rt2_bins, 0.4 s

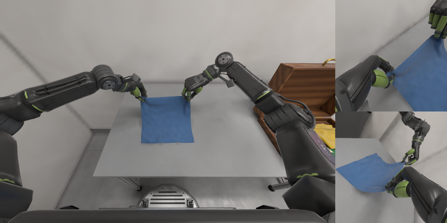R 532 -108 136, 7 17 -98, -26 95 15, 0, tips 12 41 125, 24 45 124, 5 51 126, -10 43 56, -22 42 51. L 527 126 135, -5 -24 -97, -97 23 0, 0, tips 17 -45 122, 23 -57 125, 6 -53 124, -10 -43 56, -22 -42 51. Base. Head 0 49. Camera 102 0 530, 66 0 -75, 0 -100 0

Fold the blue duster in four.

0 154 128 106 130 121 121 255 128 128 128 128 128 128 128 128 128 128 128 128 128 128 128 154 129 106 130 129 128 255 128 128 128 128 128 128 128 128 128 128 128 128 128 128 128 128 128 128 128 128
